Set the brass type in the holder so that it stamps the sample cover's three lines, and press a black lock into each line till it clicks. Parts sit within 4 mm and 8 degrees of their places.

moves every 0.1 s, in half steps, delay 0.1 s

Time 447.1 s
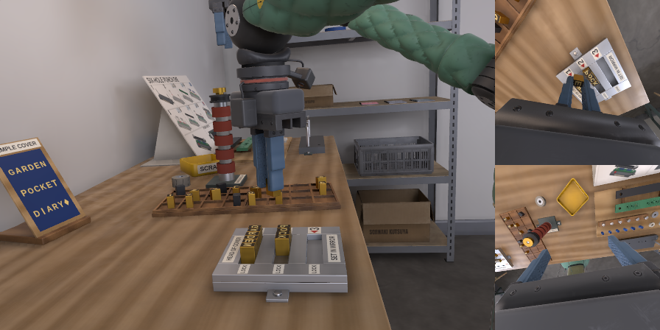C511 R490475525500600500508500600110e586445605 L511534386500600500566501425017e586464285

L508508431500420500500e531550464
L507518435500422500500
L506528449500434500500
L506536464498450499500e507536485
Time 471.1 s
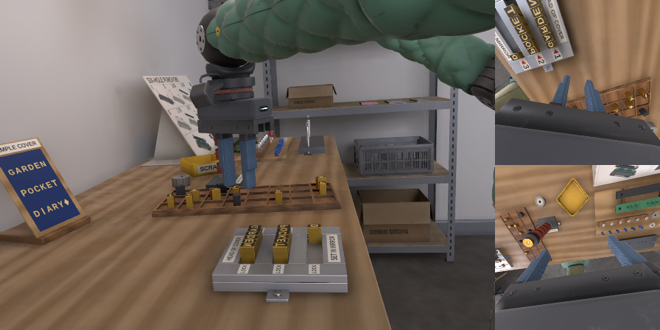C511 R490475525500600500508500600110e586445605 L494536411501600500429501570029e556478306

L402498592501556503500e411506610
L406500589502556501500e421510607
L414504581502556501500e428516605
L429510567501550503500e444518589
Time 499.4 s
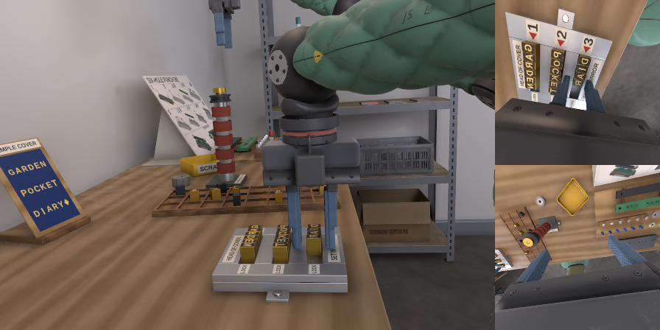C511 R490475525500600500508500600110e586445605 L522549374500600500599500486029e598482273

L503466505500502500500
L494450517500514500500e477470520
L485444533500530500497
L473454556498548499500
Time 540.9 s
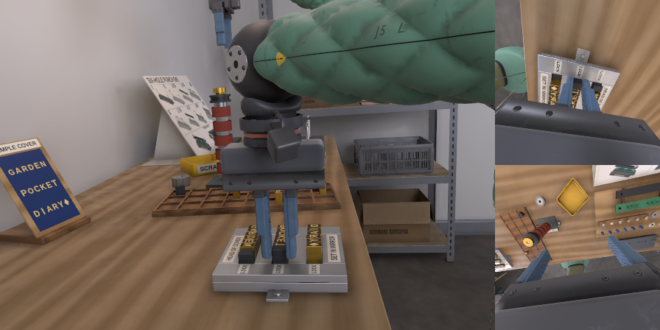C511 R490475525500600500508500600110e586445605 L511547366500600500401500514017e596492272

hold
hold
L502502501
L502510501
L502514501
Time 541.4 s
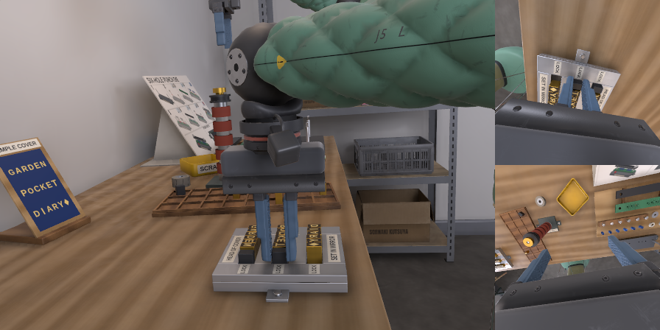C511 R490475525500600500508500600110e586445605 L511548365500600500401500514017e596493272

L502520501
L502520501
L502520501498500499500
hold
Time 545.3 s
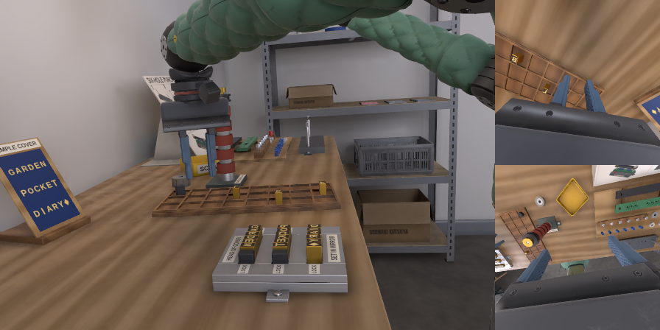C511 R490475526500600500508500600110e586445605 L480536431500600500403500476029e547472320

L449498603499484502500e438504612
L452502600501482503500e446508608
L460510584501482503500e456512595
L468514565501484503500e464516579
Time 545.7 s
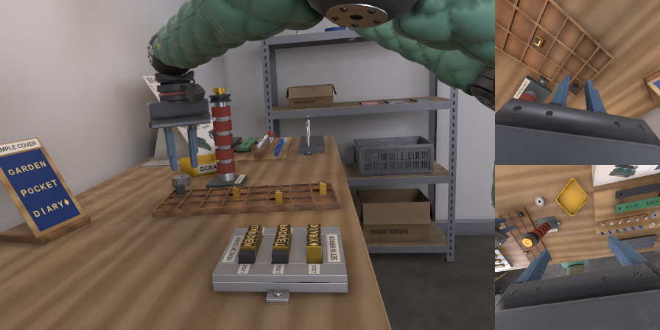C511 R490475526500600500508500600110e587445605 L468537456500600499407500462029e533471347

L481520538502488501500e475520551
L494522513502490501500
L500518500
L503508499
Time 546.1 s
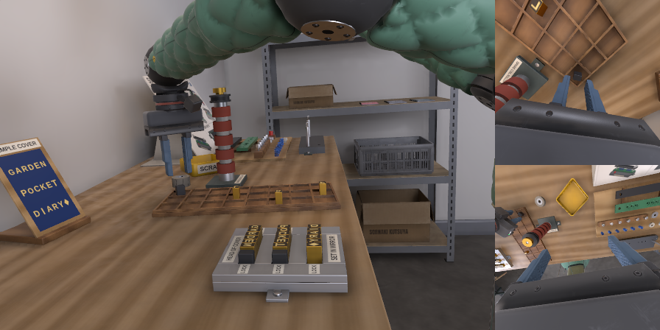C511 R490475526500600500508500600110e587444605 L465542461500600500411500455029e530473352

hold
hold
hold
hold
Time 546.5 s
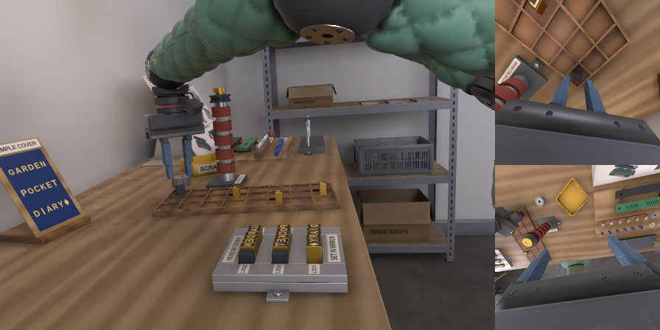C511 R490475526500600500508500600110e587444605 L465543461500600500410500455029e530473352

hold
hold
L502496494
L502498492
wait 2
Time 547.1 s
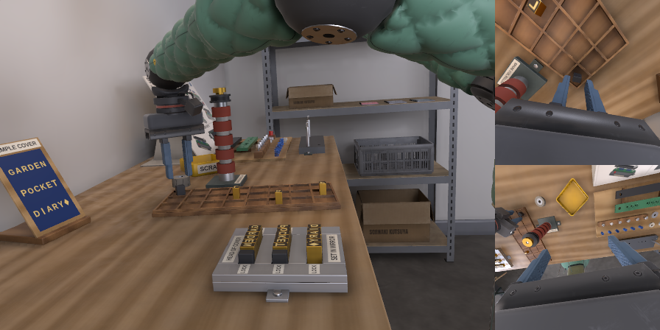C511 R490475526500600500508500600110e587444605 L465543460500600500410500456029e530473352

L501498498
L501510498500498500500
L501522498
L503526497500498500500
L503522497
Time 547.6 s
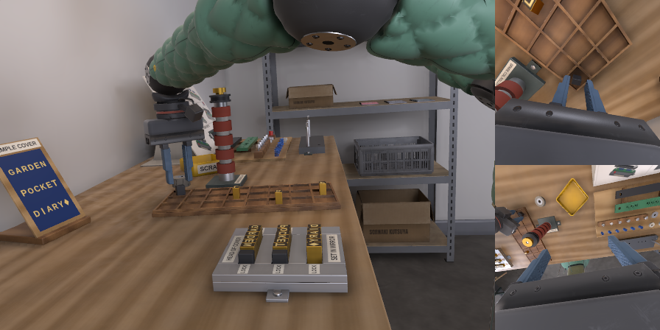C511 R490475526500600500508500600110e587444605 L465546460500600500411500455029e530475352

L503514499
L503508499
hold
hold
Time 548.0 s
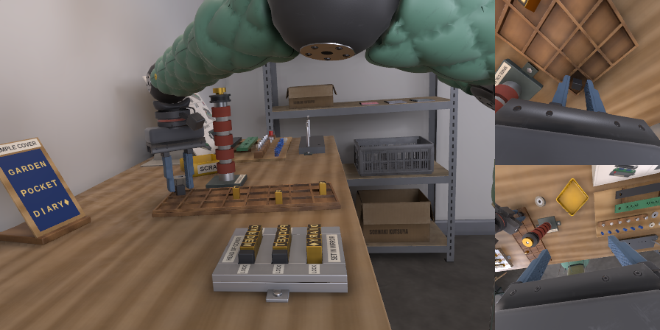C511 R490475526500600500508500600110e587444605 L465550460500600500411500454029e529477352

L501496498500500500471
hold
hold
hold
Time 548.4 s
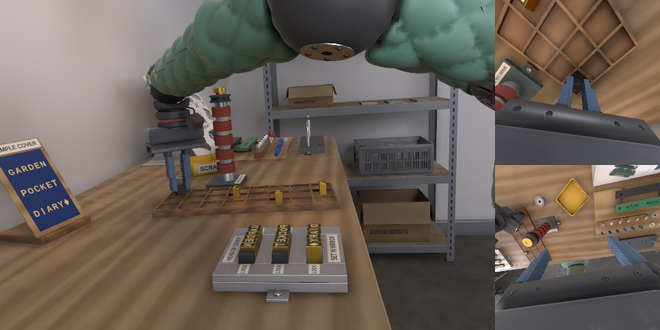C511 R490475526500600500508500600110e587444605 L465549460500600500411500454017e529477352

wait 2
L503482497
L504464495e499492508
L509444484e507478498
L521434469
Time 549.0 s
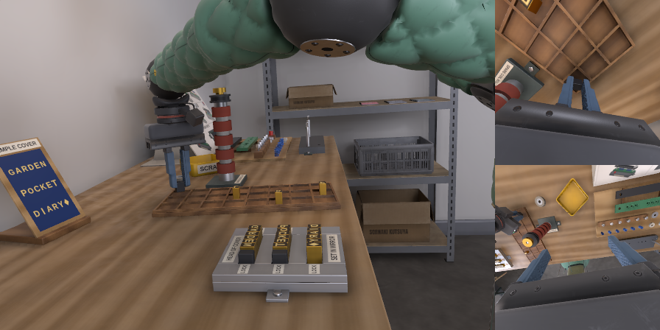C511 R490475526500600500508500600110e587444605 L465546460500600500411500454017e530475352

L536438440500506500500
L551454416500514500500e535490425
L556472400500516500500e542500411
L560486393501516498500e545512407
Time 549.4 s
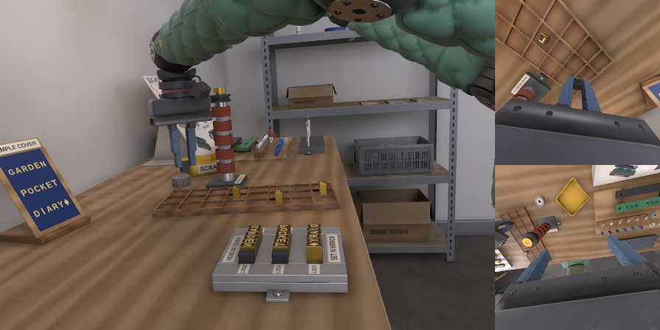C511 R490475526500600500508500600110e587445605 L472534449499600500409499459017e537469339

L563494390499518497500e553516404
L565498393498518499500e555518409
L562498394498518499500e560522408
L563496390501518498500e566526408
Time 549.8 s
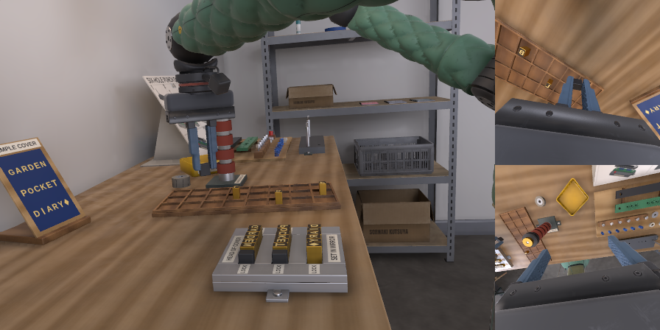C511 R490475526500600500508500600110e587445605 L485533426499600500404499471017e549471317

L563498392501518498500e570526414
L562498394498516499500e574528417
L562498394498516499500e576532422
L562498394498518499500e582534424
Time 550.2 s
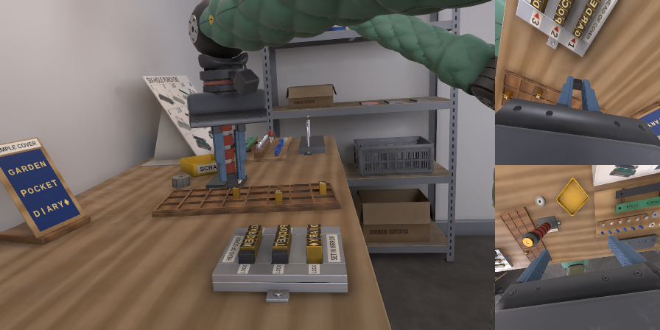C511 R490475525500600500508500600110e587445605 L498533403500600500401500483017e566475296

L561498396498518499500e584536429
L560500395501518498500e587540434
L559506397501518498500e589542439
L556514407498516499500
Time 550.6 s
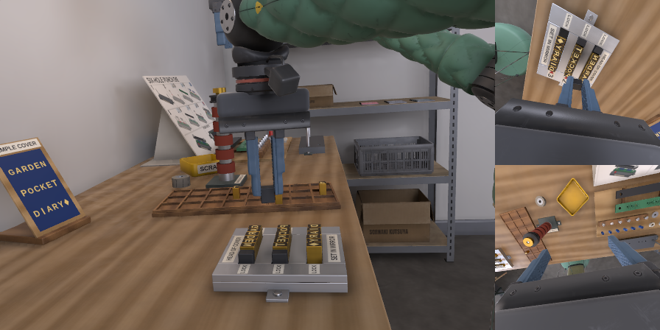C511 R490475525500600500508500600110e586445605 L512533377500600500400500498017e592486275

L547526427498516499500
L534536448498516499500
L519538475498514499500
L508532496500510500500
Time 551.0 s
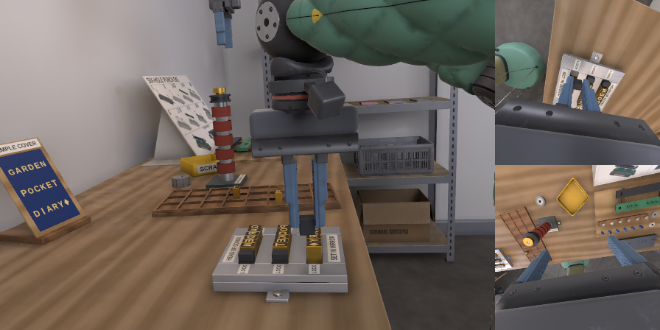C511 R490475525500600500508500600110e586445605 L520539363500600500400500509017e603492269

L503518505500506500500
L503506505
L503500503
hold
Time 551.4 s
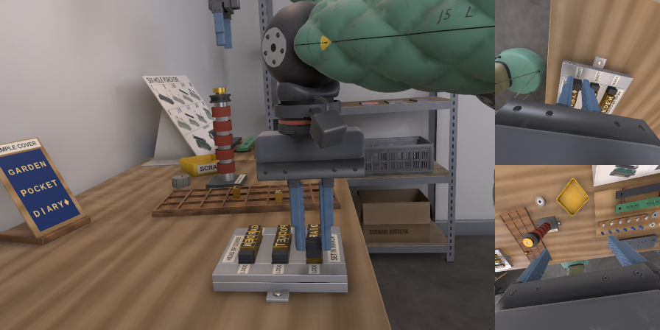C511 R490475525500600500508500600110e586445605 L521544362500600500401500514017e605494268

hold
hold
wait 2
L503496503
L502496507
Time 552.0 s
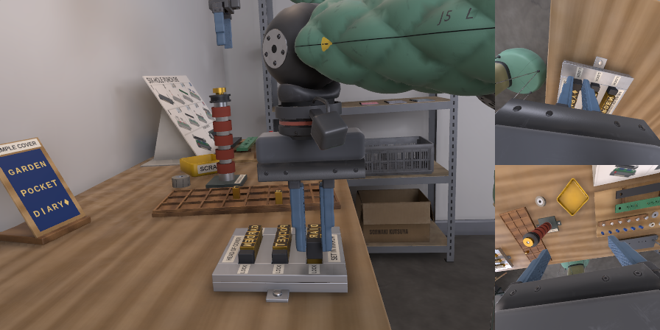C511 R490475525500600500508500600110e586445605 L521544362500600500401500514017e605494268

hold
hold
hold
hold
L503500505
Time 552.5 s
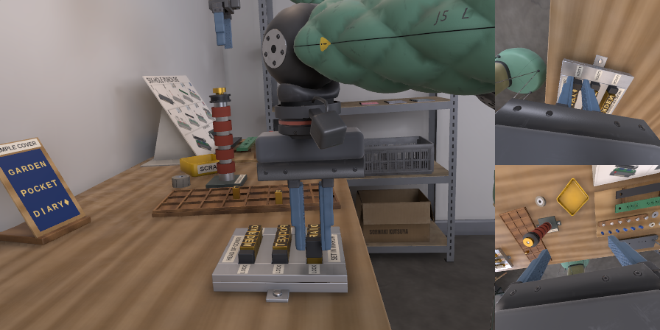C511 R490475525500600500508500600110e586445605 L521544363500600500401500514017e604494268

L504504508
L504508508
L503508505
L501508503
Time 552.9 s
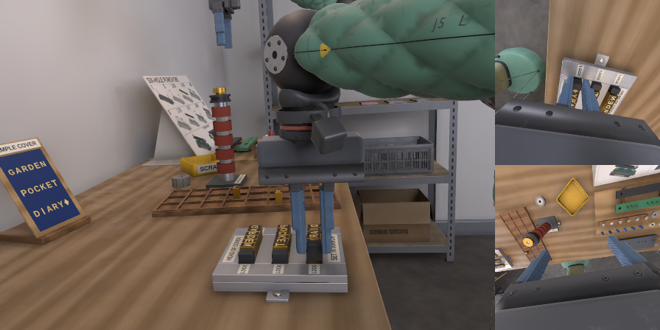C511 R490475525500600500508500600110e586445605 L521546364500600500401500514017e603495269

L502506501
L503504499
L502500501
hold
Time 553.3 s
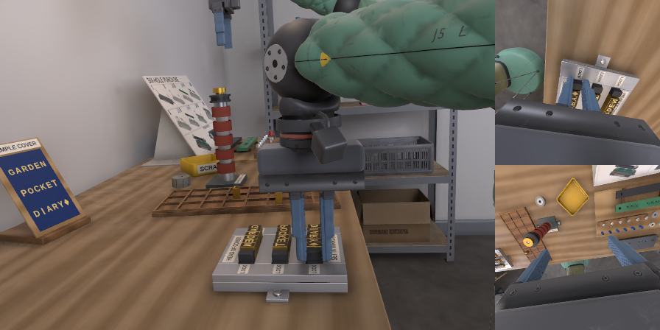C511 R490475525500600500508500600110e586445605 L521548364500600500401500514017e604495268

hold
L502498501
L502502501
L502508501
L502514501
